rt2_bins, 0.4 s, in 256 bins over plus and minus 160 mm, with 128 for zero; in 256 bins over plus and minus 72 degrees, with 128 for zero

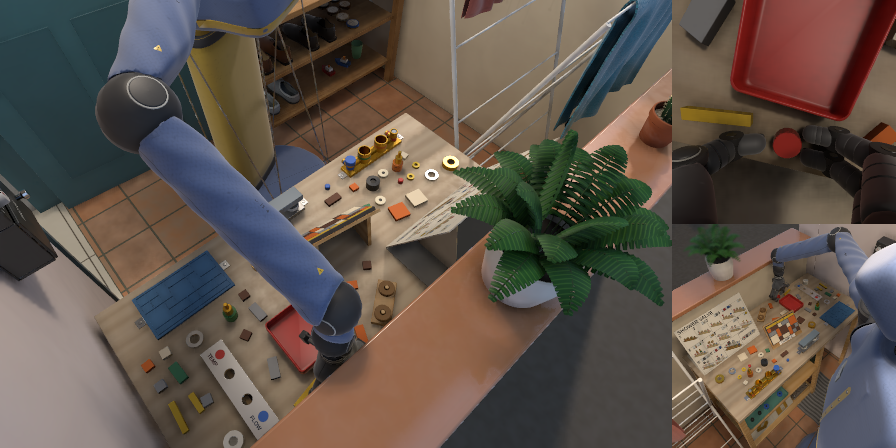R 640 -882 2, 4 0 -100, 26 97 1, 40, tips 0 -32 159, 15 30 159, -15 30 160. Base. Camera 722 -1112 1009, -19 51 -84, 93 36 1

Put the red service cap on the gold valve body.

0 128 128 129 128 128 128 191 128 130 128 128 127 129 128 127 128 128 128 128
